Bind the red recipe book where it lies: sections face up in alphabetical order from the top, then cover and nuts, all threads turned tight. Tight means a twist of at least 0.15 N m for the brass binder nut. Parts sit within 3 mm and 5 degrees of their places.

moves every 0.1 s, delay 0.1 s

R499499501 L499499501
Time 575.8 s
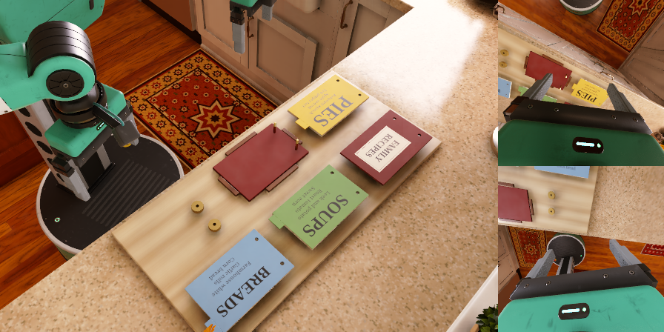C554 R445645350500600501452501412110e355601325 L501650439499600500548500588110e508608531

B503501498
B511503494
B522506488
B533508483
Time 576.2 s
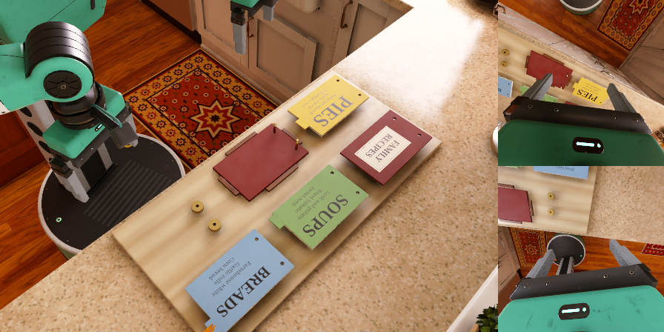C554 R445644348500600501451501413110e356601325 L503650437500600500549500587110e510608529

B542510478
R502500501 L502501501 B548512475
B552513472
B552513472
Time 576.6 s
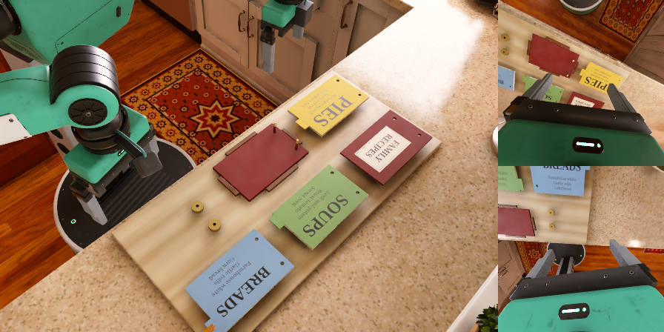C554 R455645338500600501446501416110e363601321 L519651423499600501555500584110e529608516

B549512474
B544511477
B537509480
B527507485
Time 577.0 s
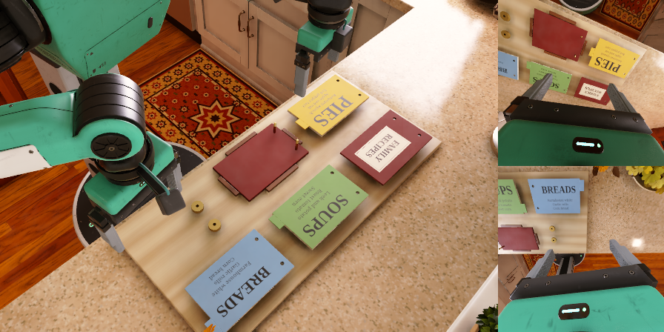C554 R464645327500600501440501420110e370601316 L533651407499600501561500579110e551608499

B515504492
hold
hold
hold
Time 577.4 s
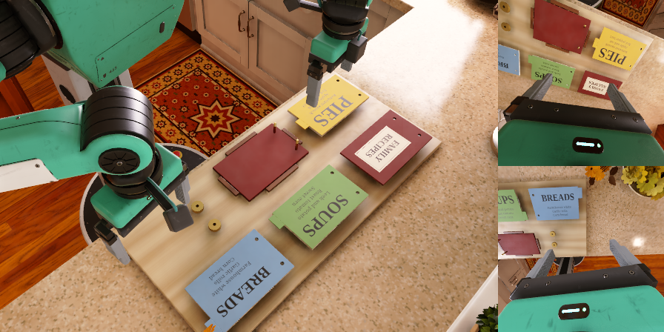C554 R465645323500600501438501421110e373601314 L537650402499600501562500578110e559608492

hold
hold
hold
hold
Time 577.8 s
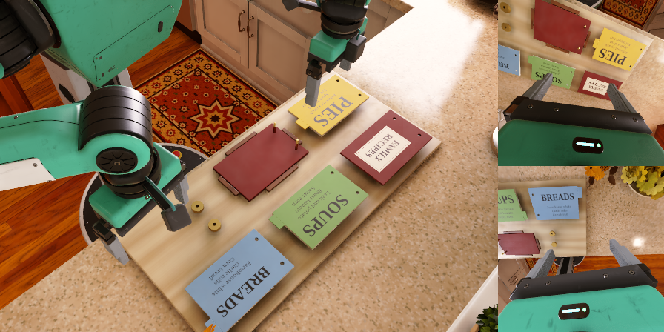C554 R466645323500600501438501422110e373601314 L537651402499600501562500578110e559608491

hold
hold
hold
R503502502499503500460 L501502500500492500468
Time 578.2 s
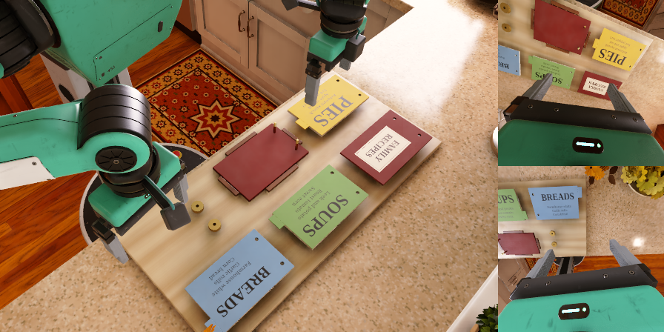C554 R465644323500600501438501421110e373601314 L536650402499600501562500578110e559608492

R507505504499506500460 L502505499499483500500
R512510508499511500460 L504509497499470499500
R516514510500516500460 L506512496499459499500
R519516511500519500460 L507514495500452500500
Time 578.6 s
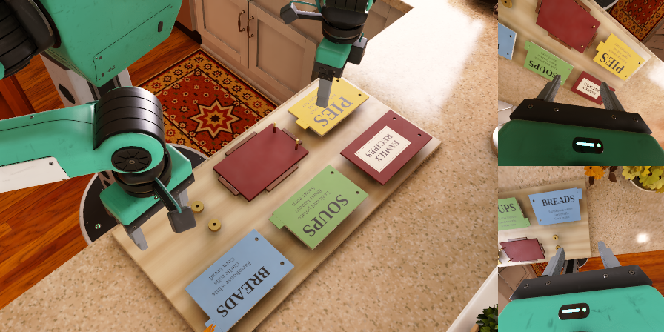C554 R469648325500600500429500429056e376601314 L538653401500600500535500594078e559609491

R521517511500519499460 L508515495499449501500e499500495
R521517511500519499474 L508515495499447500500
R520518512500520499500e524497501 L507515495499447500500
R520517512500520500500e525498501 L506515495500448500500
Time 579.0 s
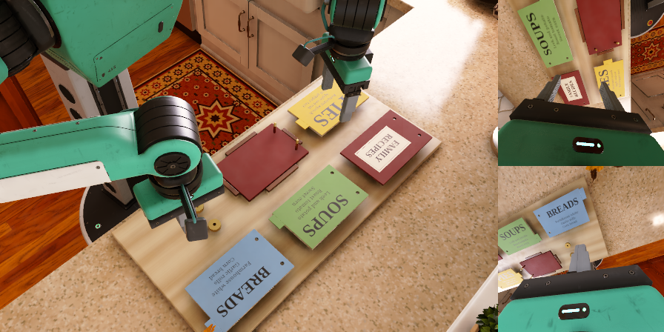C554 R477655329500600500413500451000e384601314 L541660398500600500463500593078e558609490

R520517511500520500500e525500501 L507515494499448500500
R520518511500519499500 L508515494499447500500
R520518511500519499500 L507516494499447500500
R520517511500520500500 L507515494500447500500
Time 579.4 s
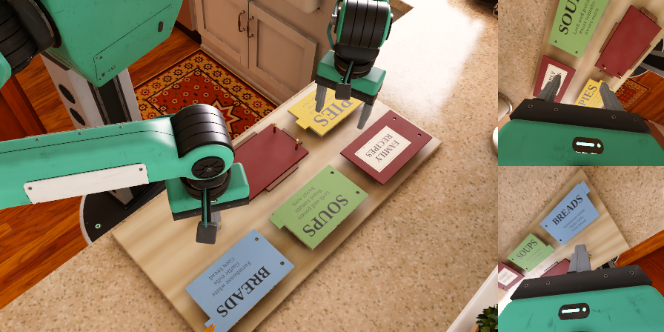C554 R486663334500600500402500478000e394600314 L544667395500600500409500542078e558610488

R521517511500520500500 L507515494500448500500
R521517512499519499500 L507515495499448500500
R520517512499519499500 L507516495499447500500
R520517512500520499500e526502506 L507515494499447500500e498502491
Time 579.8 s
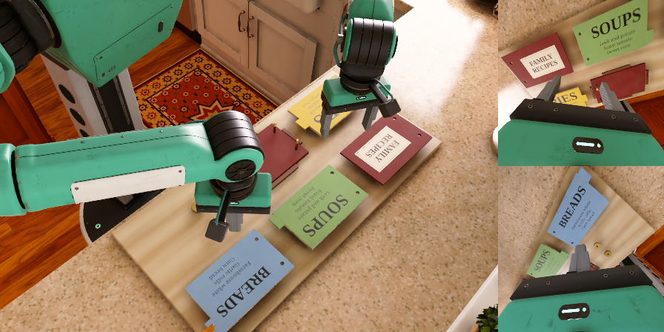C554 R495671338500600500400500507000e404601315 L547674392500600500405500468078e558612485

R520517510500520499500 L507515494500447500500
R520517510500519500500 L507514494500448500500
R520518511500519500500 L507515494500448500500
R521518512500520499500 L507515494499447499500
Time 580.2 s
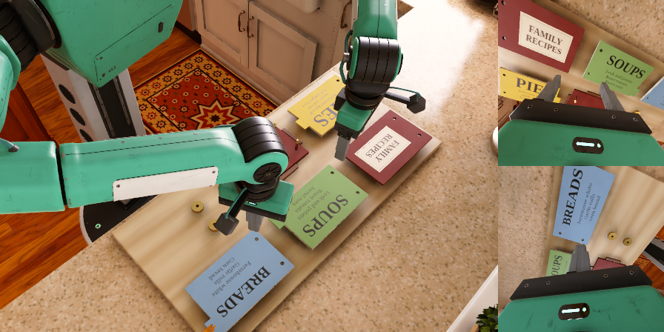C554 R503679342499600500406499534000e414602318 L551680390499600501453500412078e557613482

R520517511500520499500 L507515494499447499500
R519517511500519499500 L506515495499449500500
R518516510500518499500 L506514495500451500500
R516514509500516500500 L505512495500458500500
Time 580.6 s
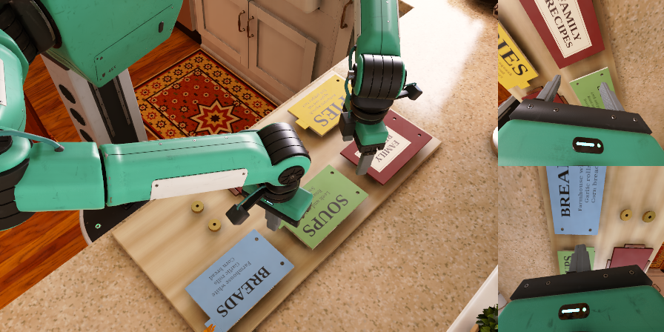C554 R512686346500600500420500559000e424606321 L554687387500600500525500403078e557616479

R513511507500513500500 L504509496499465500500e498503492
R509507505499509499500 L503507498499475500500e498500493
R505504504499505499500 L502503499500484500500e498500494
R502501503500503500500 L500501500500492500500
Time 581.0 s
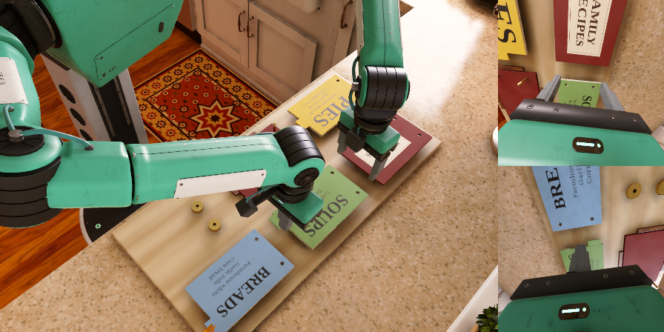C554 R517691349500600500431500572000e431608323 L556691385500600500565500424078e556616477

hold
hold
hold
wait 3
R498499501 L498498501
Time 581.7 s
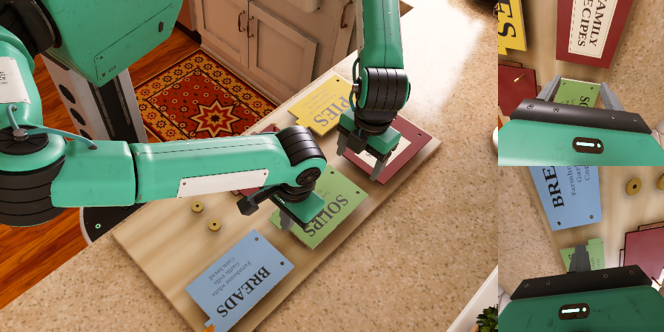C554 R518691349500600500432500573000e432608324 L556691385500600500569500427078e556616477

hold
R498498501
hold
hold
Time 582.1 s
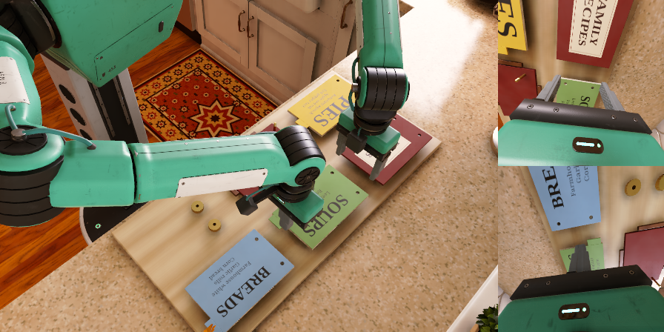C554 R517691349500600500432500573000e431608324 L555691385500600500568500427078e556616477

R500506500 L499506500
R501514499 L498513500
R502520499 L498519500
R502521500e507511502 L498521500
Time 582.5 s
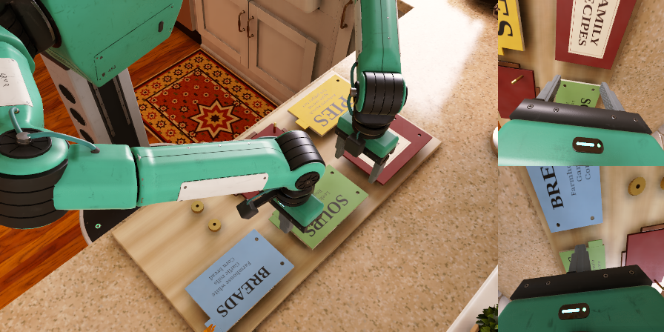C554 R518695349500600500432500573000e432610324 L555695385500600500569500427078e556618476

R501519501e508509503 L497519499
R502514502 L497514499
R503507504 L495507498
R504502506 L494502496
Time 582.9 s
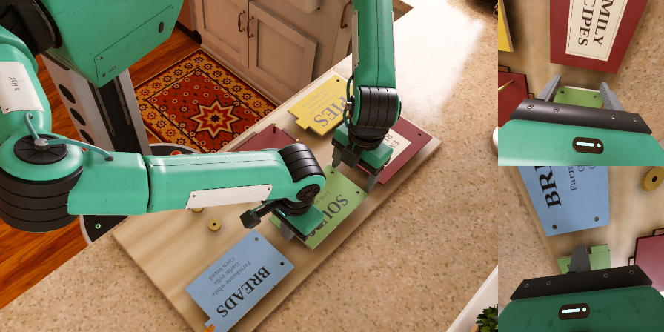C554 R519702349500600500432500573000e435613324 L554702384500600500569500427078e556622475

L495499497
R502499505500499499500
hold
hold
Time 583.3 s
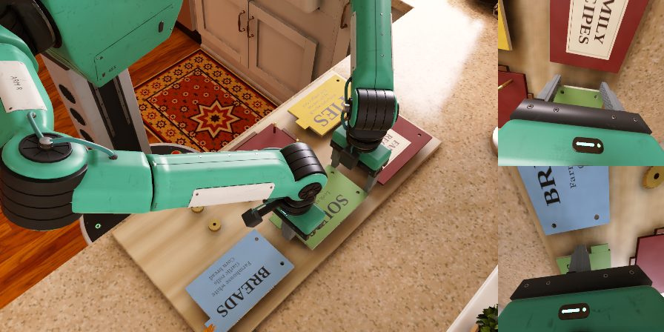C554 R519703349499600499432500573000e436613325 L554703384500600501569500427078e556622474

R502493505 L495493497
R502485505 L495485497
R501472505 L494472498
R499463508 L492463501
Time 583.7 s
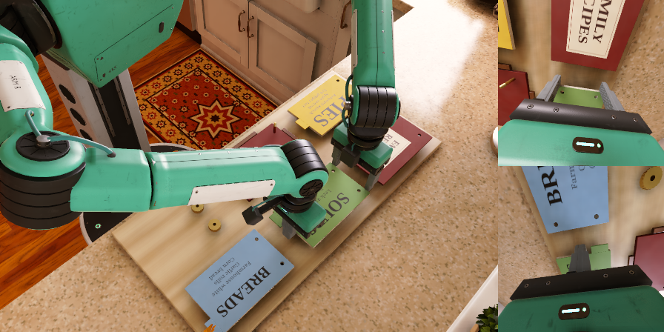C554 R519699349499600499432500573000e435612325 L554699384501600501569501427078e556621474

R491460517 L484460509
R482465527 L475465519
R473477536e486483497 L466478528
R468489542e489487498 L460490534
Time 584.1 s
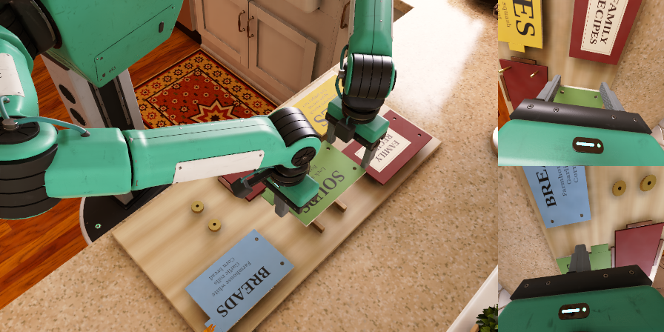C554 R514685355499600499432500573000e431604324 L548685390501600501569500427078e557613479

R465497544e490490498 L458497537
R466499544 L458498537
R469498541 L461498533
R472498537 L465499529
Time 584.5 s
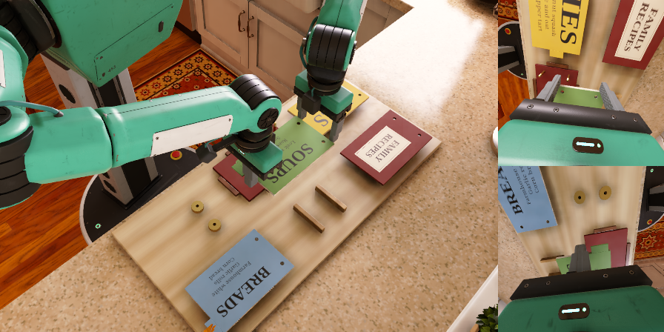C554 R499684371499600499432500573000e426599323 L534684406502600501569499427078e559610491

R479501530 L471501522
R485504523 L477504516
R493506515 L485507507
R499507508e504503501 L491508501e500503498
